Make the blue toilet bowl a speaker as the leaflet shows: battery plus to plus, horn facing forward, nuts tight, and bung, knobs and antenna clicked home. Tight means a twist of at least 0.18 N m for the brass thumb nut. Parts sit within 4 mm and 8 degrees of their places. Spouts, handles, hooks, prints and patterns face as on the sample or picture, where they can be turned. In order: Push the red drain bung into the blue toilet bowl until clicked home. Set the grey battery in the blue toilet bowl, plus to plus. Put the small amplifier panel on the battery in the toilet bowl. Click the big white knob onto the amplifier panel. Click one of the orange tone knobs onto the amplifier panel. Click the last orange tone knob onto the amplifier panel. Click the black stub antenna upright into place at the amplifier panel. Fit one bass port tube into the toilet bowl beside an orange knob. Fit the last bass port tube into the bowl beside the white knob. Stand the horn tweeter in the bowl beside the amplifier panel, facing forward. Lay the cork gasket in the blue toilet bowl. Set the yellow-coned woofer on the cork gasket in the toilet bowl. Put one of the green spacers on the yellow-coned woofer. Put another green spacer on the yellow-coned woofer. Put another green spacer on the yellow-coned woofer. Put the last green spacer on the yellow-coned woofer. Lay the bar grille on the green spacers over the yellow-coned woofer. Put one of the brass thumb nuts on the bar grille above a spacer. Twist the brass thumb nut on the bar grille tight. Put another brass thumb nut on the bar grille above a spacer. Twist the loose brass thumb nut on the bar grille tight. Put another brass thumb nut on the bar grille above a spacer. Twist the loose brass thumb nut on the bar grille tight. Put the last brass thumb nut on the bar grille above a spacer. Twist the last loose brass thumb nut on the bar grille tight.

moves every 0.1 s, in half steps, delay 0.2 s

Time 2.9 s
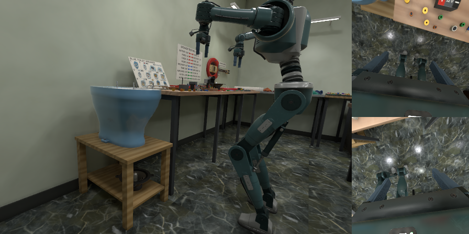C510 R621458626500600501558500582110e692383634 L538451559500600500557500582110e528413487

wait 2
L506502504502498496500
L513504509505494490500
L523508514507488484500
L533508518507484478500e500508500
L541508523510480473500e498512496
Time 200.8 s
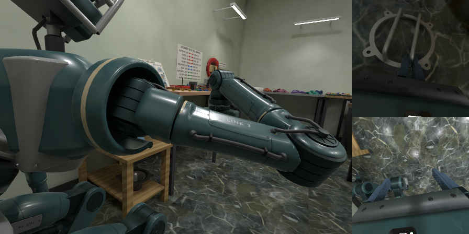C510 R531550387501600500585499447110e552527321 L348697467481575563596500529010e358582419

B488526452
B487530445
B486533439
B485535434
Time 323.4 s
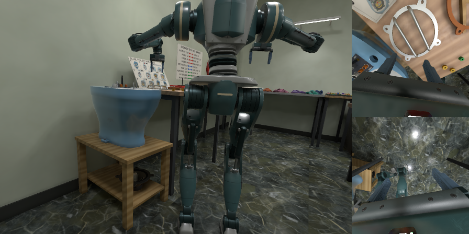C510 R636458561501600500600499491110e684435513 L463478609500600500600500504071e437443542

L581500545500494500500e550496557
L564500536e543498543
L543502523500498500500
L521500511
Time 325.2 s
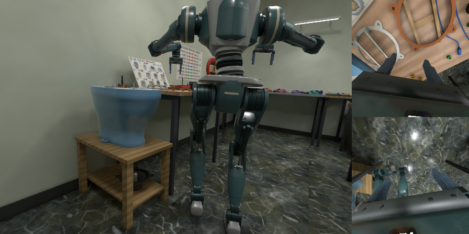C510 R649458575501600500599499488110e698434527 L498478638500600500600500506071e465443578

B558470487
B560469487
B562468486
B562468486
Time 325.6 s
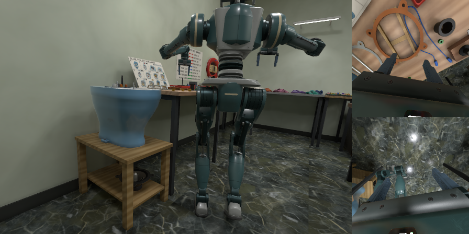C510 R667458595501600500599499485110e714434545 L519478663500600500600500502071e484443605

B563468486
B561468486
B560469487
B557471488
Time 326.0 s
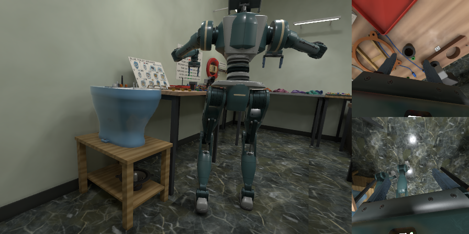C510 R688458615501600500598499481110e734434564 L543478690500600500600500498071e506443634

B553473488
B548475489
B542478490
B537481492
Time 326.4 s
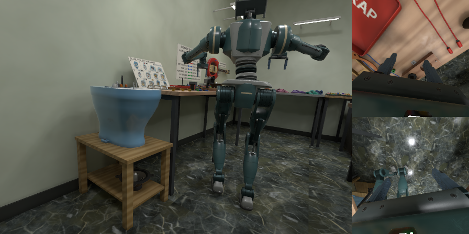C510 R708458633501600500597499477110e751434580 L566479713500600500600500494071e526443657

B531485493
B524488495
B516492496
B508496498
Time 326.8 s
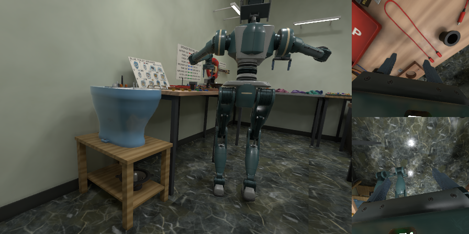C510 R721459644500600500597499475110e761434588 L580479727500600500600500491071e538443671

hold
hold
hold
hold
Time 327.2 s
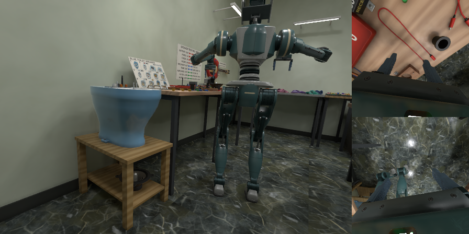C510 R723458646501600500597499474110e763434590 L583478730500600500600500491071e539443673

hold
L502492500500496500500
L506484502500488500500e504488506
L520482507500480500500e509478513
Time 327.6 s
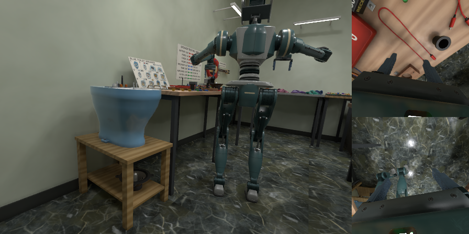C510 R723458646501600500597499474110e763434590 L583478730500600500600500491071e540443673

L529486510500472500500e517476517
L537490512500466500500e525480520
L539494515500464500500e531488518
L539498515500464500500
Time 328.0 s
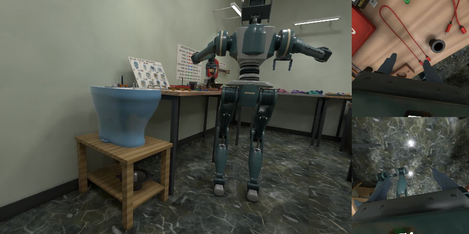C510 R723458646501600500597499474110e763435590 L589475732500600500599500512071e543438676

L537498512500466500500
L533500510500470500500
L529500512500472500500
L531502512500470500500
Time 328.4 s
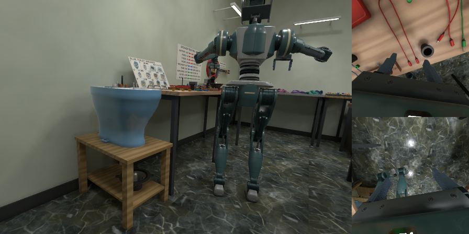C510 R723458646501600500597499474110e763434590 L596474735500600500594500534071e551438680

L535502512500466500500
L537504512502464500500
L535508512502464500500
L533516512500464500500
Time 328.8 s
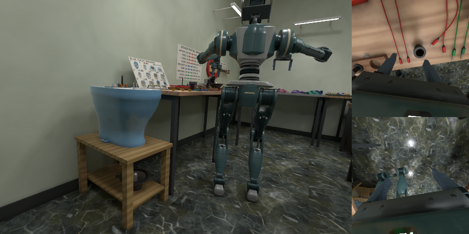C510 R723458646501600500597499474110e763434589 L603475737500600499583500555071e558438682

L529520512500464500500
L522524507500470500500
L512526503500478500500
L504532500500488500500
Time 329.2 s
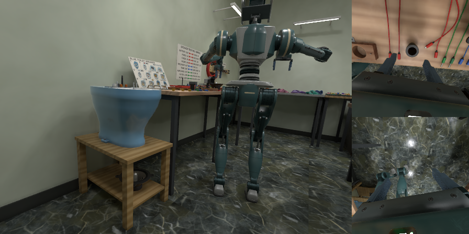C510 R723458646501600500597499474110e763434589 L610478740500600500565500576071e565439683

L500536500
L500536500
L500530500
L500520500
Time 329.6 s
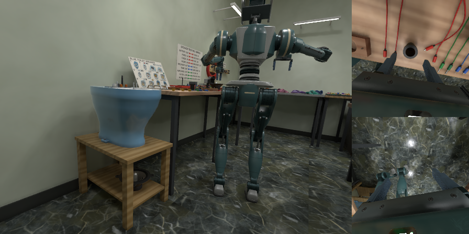C510 R723458646501600500597499474110e763434589 L611486740500600499559500581071e566443682

hold
hold
hold
hold
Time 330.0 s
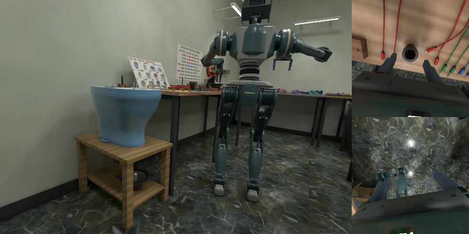C510 R723458646501600500597499474110e763434589 L611489740500600500559500580071e566444682

L500514500
L500528500500498500491
L500538498e496510496
L500540500
L500532500
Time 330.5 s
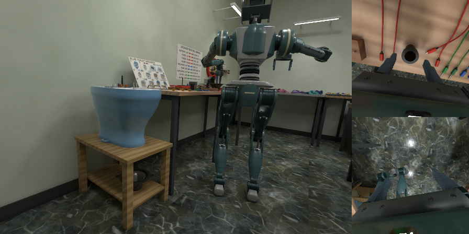C510 R723458646501600500597499474110e763434590 L611494740500600499559501581071e566446681

L500524500
L500514500
hold
hold
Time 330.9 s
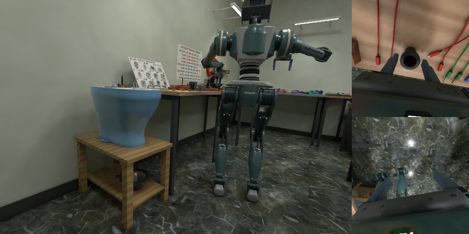C510 R723458646501600500597499474110e763435590 L611499740500600499559500581062e566447680

L500500500502500500472
L500500500
L500500500500500500500
hold
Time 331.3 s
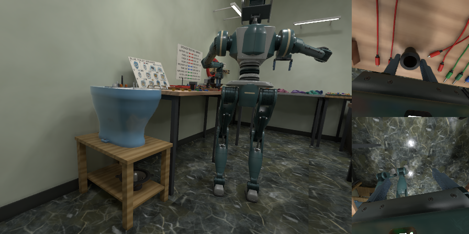C510 R723458646501600500597499474110e763435590 L611499740500600500559500581050e566448680

hold
hold
L500482500
L498464500
L486440497500498500500
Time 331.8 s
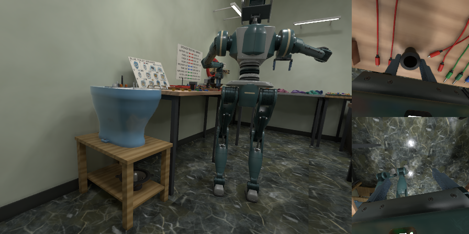C510 R723458646501600500597499474110e763435590 L611497740500600500559500581050e566447681

L470426492500496500500
L445428486500496500500
L423444481500494500500
L409462476498494500500
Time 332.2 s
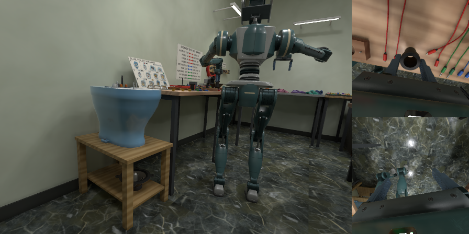C510 R723458646501600500597499474110e763435590 L605484738500600501557499582050e559443681

L404476474498496500500e418490471
L402488473498496500500e418488465
L400494473500494500500
L400498473
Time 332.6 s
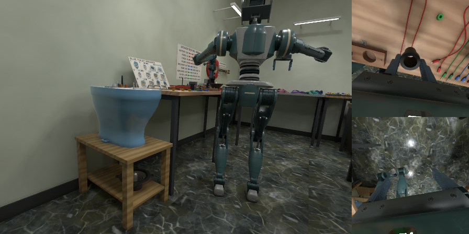C510 R723458646501600500597499474110e763435590 L584478733500600500554500584050e541441674

L402500473500496502500
L406502474498496502500
L413500476498496500500
L433500482
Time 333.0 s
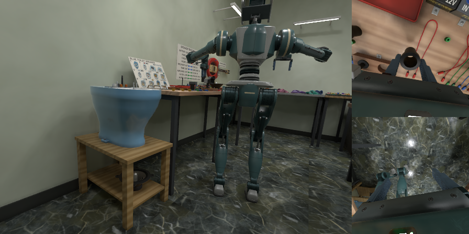C510 R723458646501600500597499474110e763434590 L563478727500600500551500586050e526439664

L455500489500498500500
L478500495
hold
hold
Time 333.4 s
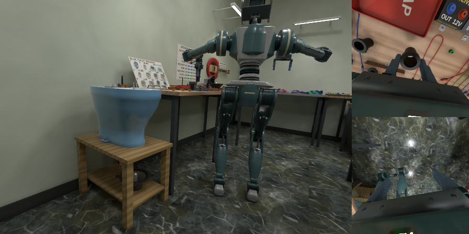C510 R723458646501600500597499474110e763434590 L552478724500600500550500587050e520437658

L500500500
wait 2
B497501500
B490504500
B480508500
B469512500
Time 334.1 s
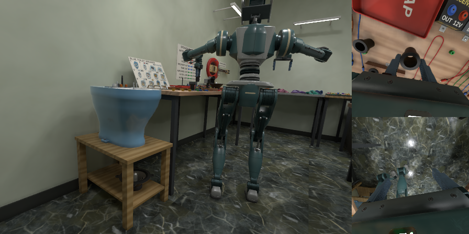C510 R723459645500600500597499474110e762434588 L552478723500600500550500587050e519437657

B460516500
B452519500
B446522500
B442524499
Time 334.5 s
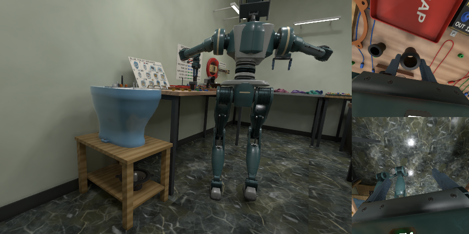C510 R712459631500600500597499474110e751434574 L541478709500600500550500587050e508437643

B439525499
B438524500
B440523500
B443522500
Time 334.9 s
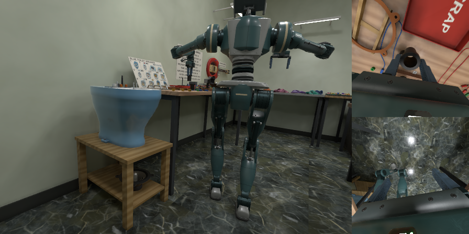C510 R693458605501600500597499474110e734434552 L522478683500600500550500587050e491437621

B448521500
B455518500
B464515499
B473511500
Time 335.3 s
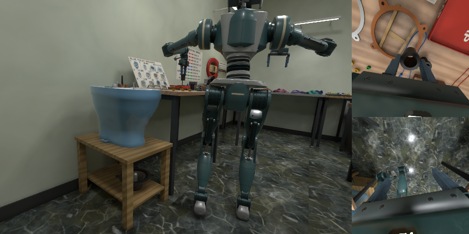C510 R679458586501600500597499474110e719434532 L508478665500600500550500587050e477437601

B483507500
hold
hold
hold
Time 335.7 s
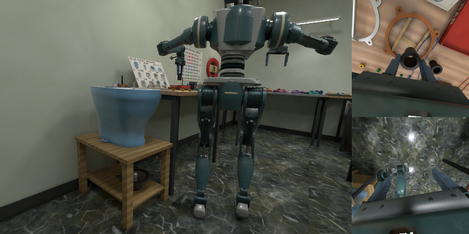C510 R674458581501600500597499474110e714434525 L504478659500600500550500587050e471437594

hold
hold
hold
hold
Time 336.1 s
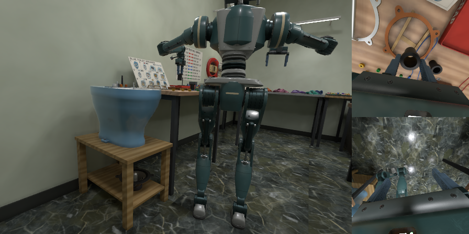C510 R675458581501600500597499474110e714434525 L504478660500600500550500587050e471437595

L489494489500496500500
L475488476500492500500
L453490455500486500500
L434496438500480500500
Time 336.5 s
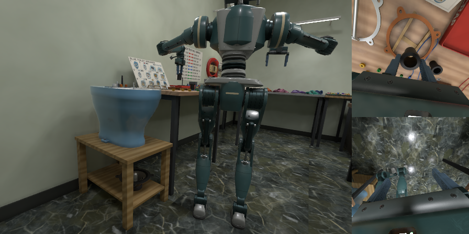C510 R675458581501600500597499474110e714434525 L502476658500600500548500588050e469436592

L423500427500476500500
L419500423498476500500
L419500421498476500500
L419502421500476500500
